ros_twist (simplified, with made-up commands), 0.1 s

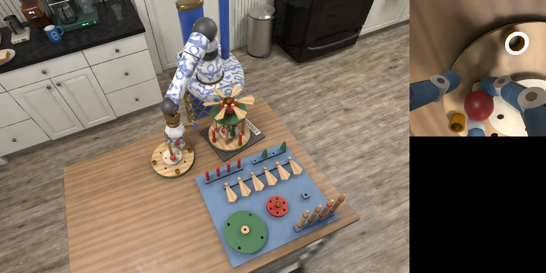R 408 -310 46, -1 -2 -100, 68 -73 1, 21, tips 0 -29 146, 12 5 147, -13 5 147. Base. Camera 1164 -388 1033, -59 17 -79, 37 92 -8

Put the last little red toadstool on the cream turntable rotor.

twist: {linear: {x: -0.003, y: -0.003, z: -0.019}, angular: {x: 0.00, y: 0.00, z: 0.00}}
gripper: {position: 0.006}
thumb: {thumb_x: 0.000, thumb_y: 0.000, thumb_z: 0.000}
index: {index_x: 0.000, index_y: 0.000, index_z: 0.000}
middle: {middle_x: 0.000, middle_y: 0.000, middle_z: 0.000}
cmd_vel: {linear: {x: 0.000, y: 0.000}, angular: {z: 0.00}}
